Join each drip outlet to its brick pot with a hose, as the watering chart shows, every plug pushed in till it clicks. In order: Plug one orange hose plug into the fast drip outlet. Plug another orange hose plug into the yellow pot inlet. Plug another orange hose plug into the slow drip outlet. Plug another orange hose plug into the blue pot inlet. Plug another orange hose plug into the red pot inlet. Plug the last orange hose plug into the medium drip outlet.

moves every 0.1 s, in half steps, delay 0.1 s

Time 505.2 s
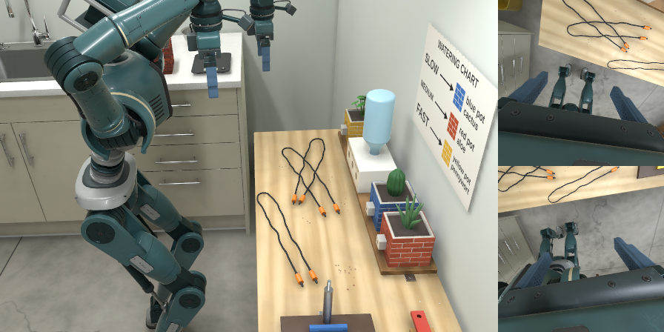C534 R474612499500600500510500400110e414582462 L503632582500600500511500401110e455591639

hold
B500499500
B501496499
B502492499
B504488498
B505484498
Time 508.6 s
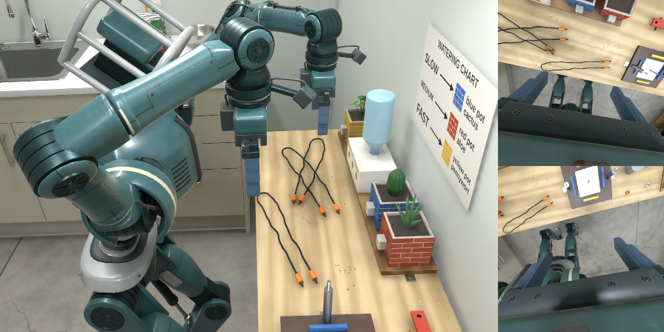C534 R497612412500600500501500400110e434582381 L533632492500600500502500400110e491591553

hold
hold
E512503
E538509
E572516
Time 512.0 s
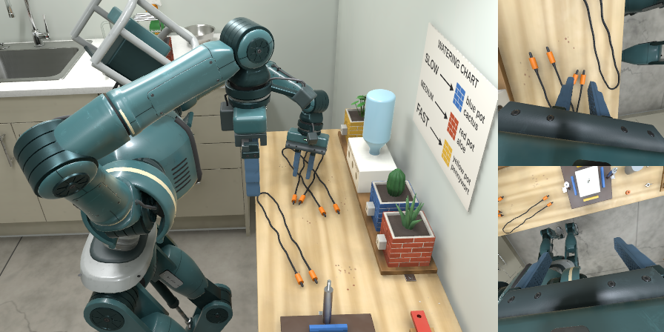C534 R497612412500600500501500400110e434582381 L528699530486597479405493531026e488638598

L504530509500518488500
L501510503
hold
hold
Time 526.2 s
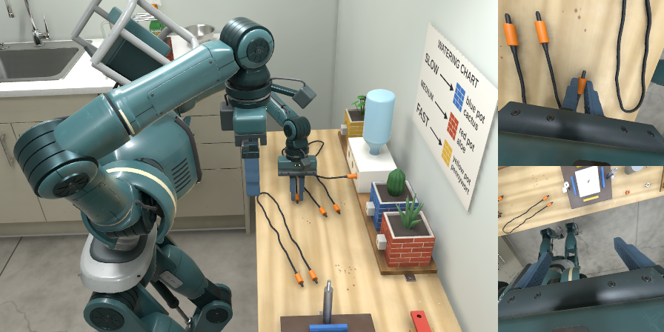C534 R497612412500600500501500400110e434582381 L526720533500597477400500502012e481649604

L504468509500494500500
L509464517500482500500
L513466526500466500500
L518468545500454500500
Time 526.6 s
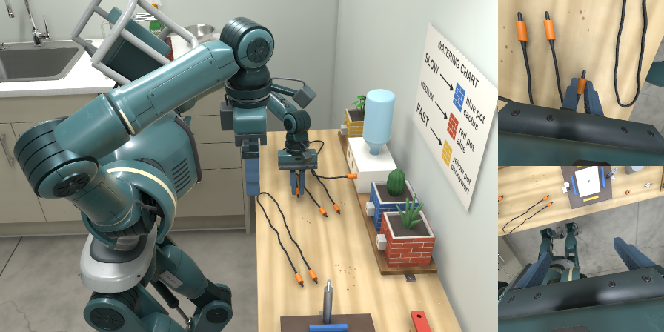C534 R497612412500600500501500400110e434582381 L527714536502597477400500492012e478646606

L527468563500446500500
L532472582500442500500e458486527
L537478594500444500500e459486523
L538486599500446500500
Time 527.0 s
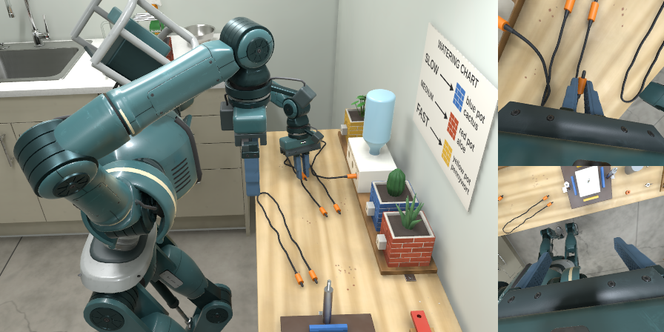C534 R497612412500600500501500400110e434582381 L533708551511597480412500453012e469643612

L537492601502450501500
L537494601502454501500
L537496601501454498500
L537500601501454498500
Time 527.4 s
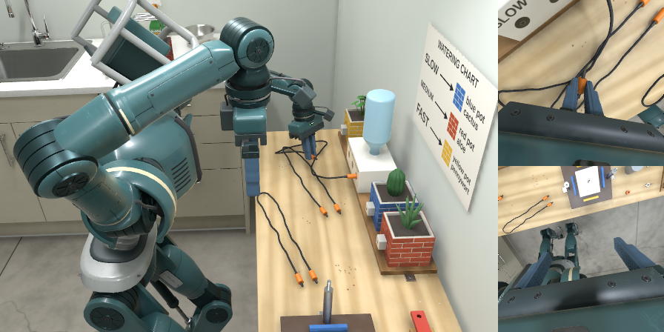C534 R497612412500600500501500400110e434582381 L541706573517597485435499424012e463644615

L539502602502454501500
L542504601502452501500e508496498
L541506594501450498500e514496496
L538506583501450498500e521500491
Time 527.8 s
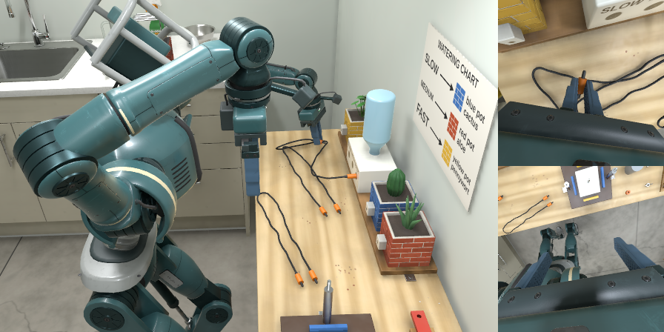C534 R497612412500600500501500400110e434582381 L548706592520598491462499408012e464644614

L535508568500452500500e525502489
L529508546500460500500
L522508526503474499500
L513506510503486499500
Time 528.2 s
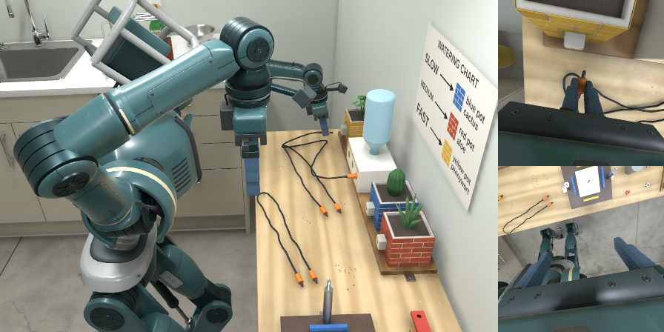C534 R497612412500600500501500400110e434582381 L556708608522597499498499400012e470644612

L503502502
hold
hold
hold
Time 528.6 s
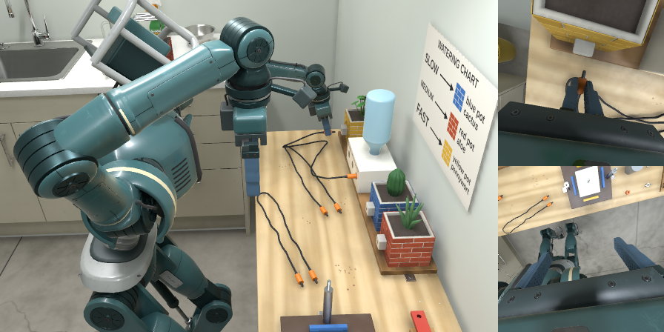C534 R497612412500600500501500400110e434582381 L557708608523597501502500400012e470644611

L509498509498502499500
L517498519499502497500
L522500514
L520500505
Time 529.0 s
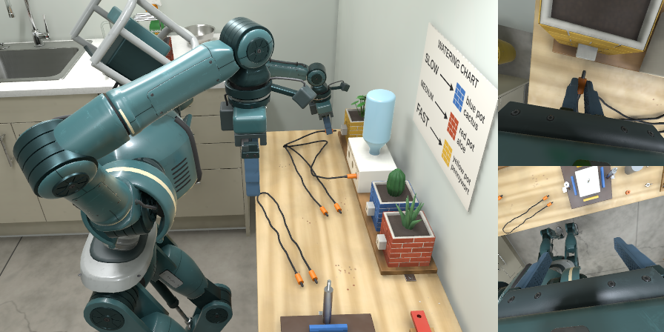C534 R497612412500600500501500400110e434582381 L559708610524597500501500400012e471644611

L519498499
L516500500
L518500501
L522500501
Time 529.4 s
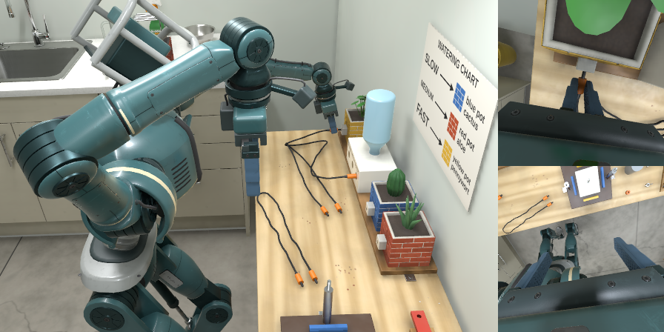C534 R497612412500600500501500400110e434582381 L563708611524597500501500400012e475645608

L525500500
L528500500
L531500502
L533500502
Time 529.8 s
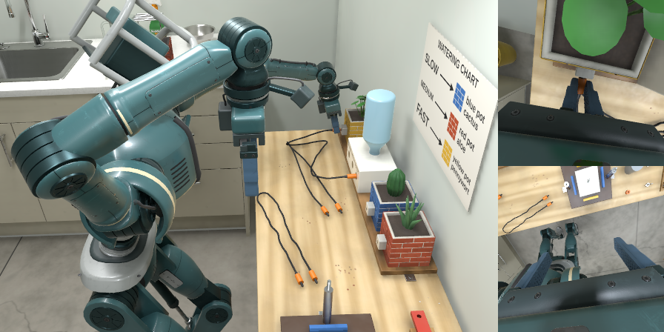C534 R496612412500600500501500400110e434582381 L566708611522598500501499400012e480645605

L531500502
L529500502
L520500502
L511500501
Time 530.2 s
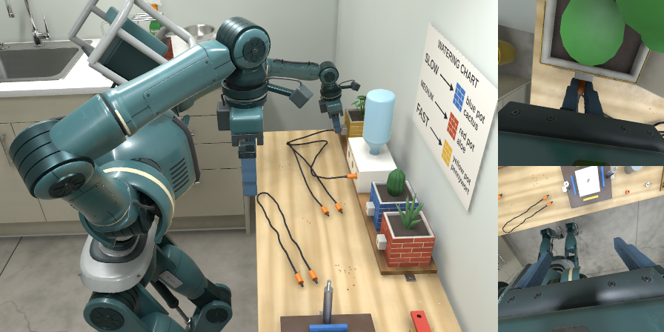C534 R496612412500600500501500400110e434582381 L566708611520598499501499400012e481646604

L502500501
L496500500
L494500499
hold
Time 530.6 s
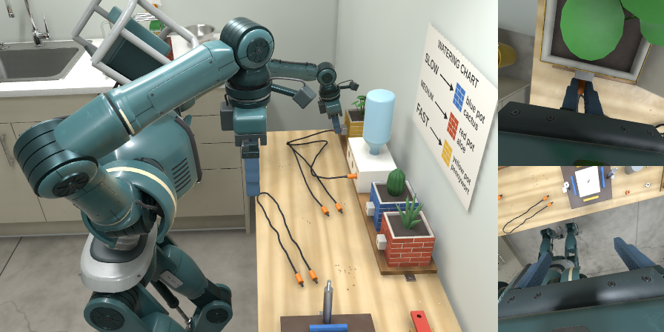C534 R497612412500600500501500400110e434582381 L566708611524597500501500400012e478645607

hold
L498498499500500500500
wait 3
L500500500
hold
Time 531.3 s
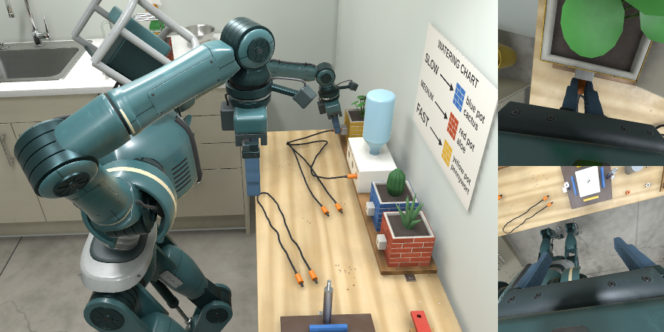C534 R497612412500600500501500400110e434582381 L566708611524597500501500400012e477645607

hold
hold
L498500499500500500514
hold
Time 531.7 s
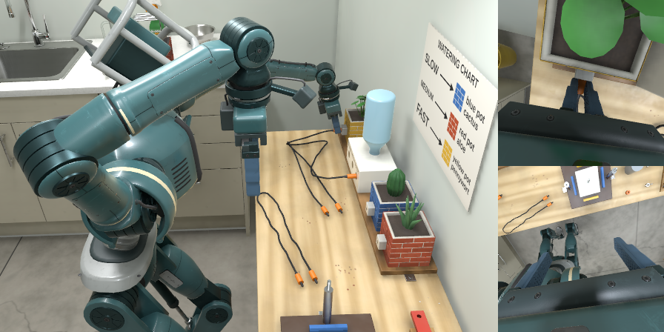C534 R497612412500600500501500400110e434582381 L566708611524597500501500400017e478645607

hold
hold
hold
L489488499
L476470493
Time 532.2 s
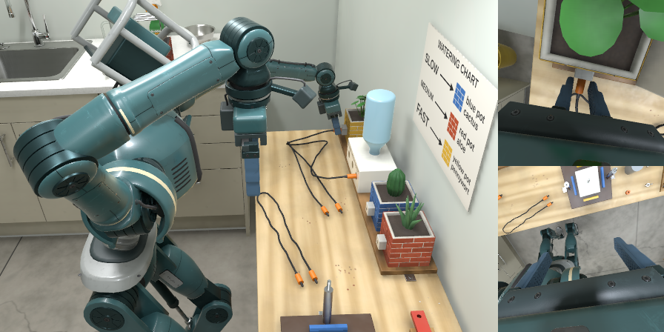C534 R497612412500600500501500400110e434582381 L566708611524597500501500400026e476645608

L462464474
L451470448
L452480430499504502500
L462488421499506502500
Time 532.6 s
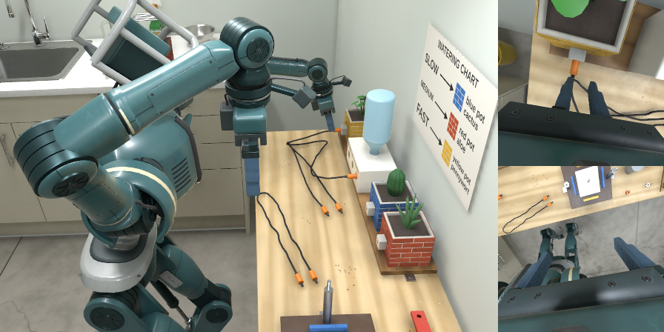C534 R497612412500600500501500400110e434582381 L558702605525597501501500400026e469643612

L471494417499516502500
L474500416499530502500
L476502411499540502500e505496496
L480502401499544502500e517494491
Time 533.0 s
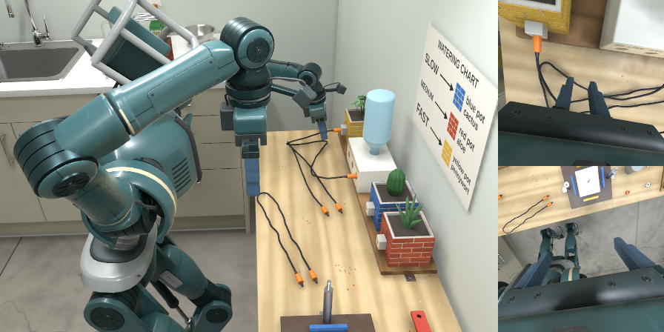C534 R497612412500600500501500400110e434582381 L551700587524597498489500401026e466643613

L481504395499544502500e522498489
L484508394500542500500e529502484
L487508396498540499500e538498478
L487508396497540501500
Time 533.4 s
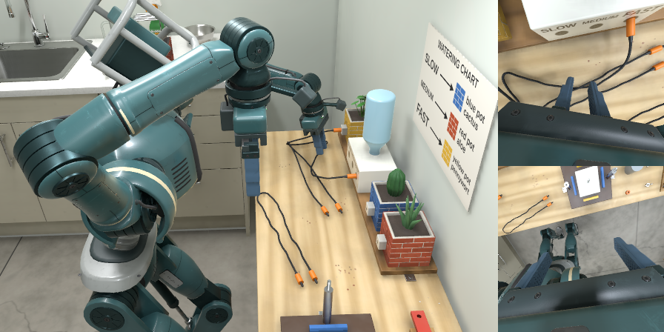C534 R497612412500600500501500400110e434582381 L547701565521597490458500409026e471642611

L488508395499542502500
L491510394500542500500
L491512397500542500500
L495512399500544500500
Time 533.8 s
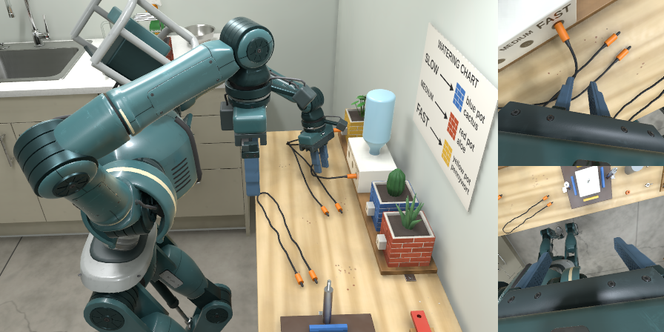C534 R497612412500600500501500400110e434582381 L545703543517597484432500427026e481643604

L496514406500546500500e550506452
L497516420499546502500e545502452
L496514445500544500500
L498512467498540499500
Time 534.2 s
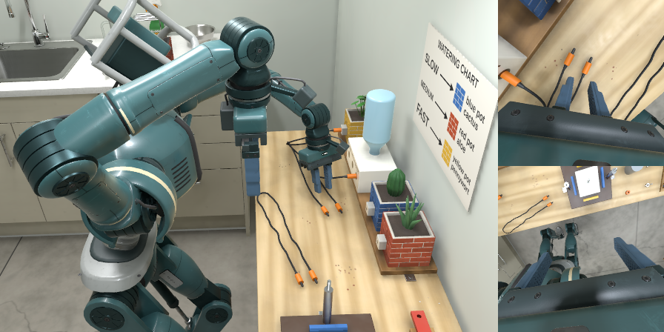C534 R497612412500600500501500400110e434582381 L543707521509597480409499458026e494644592

L499508486498526499500
L500504496500510500500
hold
L500500500500500500500
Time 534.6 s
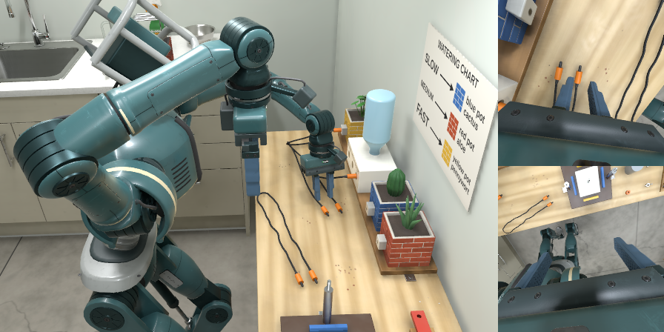C534 R497612412500600500501500400110e434582381 L543708518506597478404500473026e495645590

hold
hold
L503506499500498500500
L505520498500496500500
L505530498500494500500
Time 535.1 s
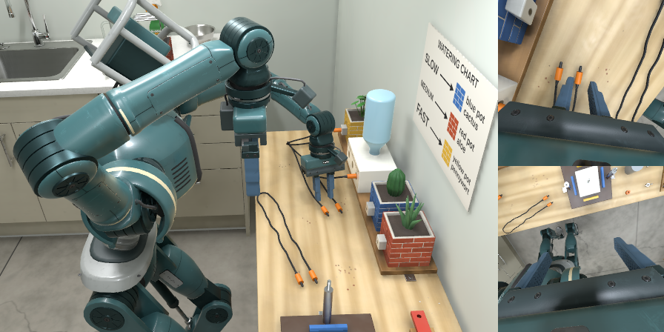C534 R497612412500600500501500400110e434582381 L543709518506597478404500472026e495646590

L504536500
L500536500
L500532500
L500526500
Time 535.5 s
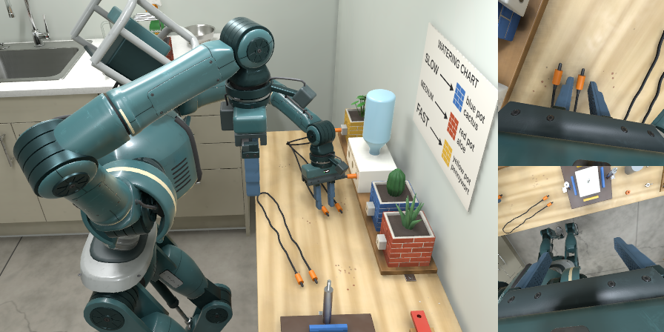C534 R497612412500600500501500400110e434582381 L544717518506597478405500470026e496650589

L500520500500500500474
L500512500
hold
hold
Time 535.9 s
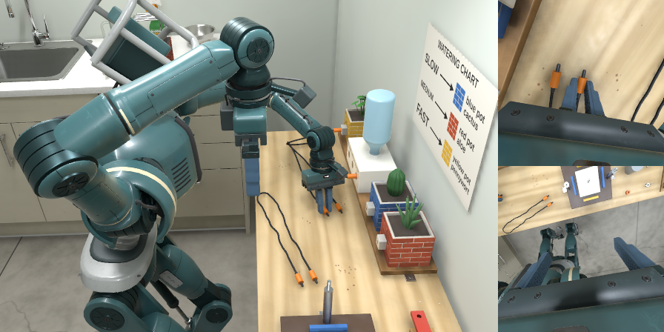C534 R497612412500600500501500400110e434582381 L544720517506597478405500470013e496651589

hold
L499488502
L501468503
L504456509500490500500
L506454517500474500500e493472512
